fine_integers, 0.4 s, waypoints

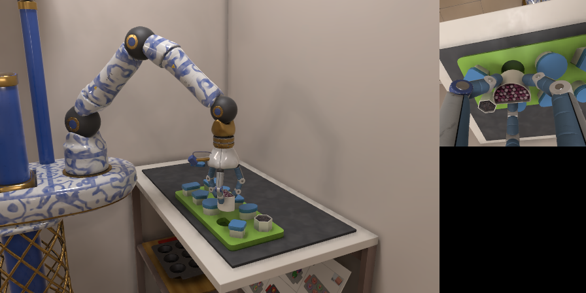R 384 -385 113, -1 0 -100, 63 78 -1, 37, tips 0 -26 146, 22 13 146, -24 14 146. Base. Camera -76 -1296 542, 43 86 -27, 90 -44 0
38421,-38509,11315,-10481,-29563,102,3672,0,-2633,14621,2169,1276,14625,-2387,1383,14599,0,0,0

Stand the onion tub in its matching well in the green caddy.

38246,-38366,8178,-10001,-29754,430,2176,0,-1353,14128,522,371,13838,-835,450,13957,-3,6,0
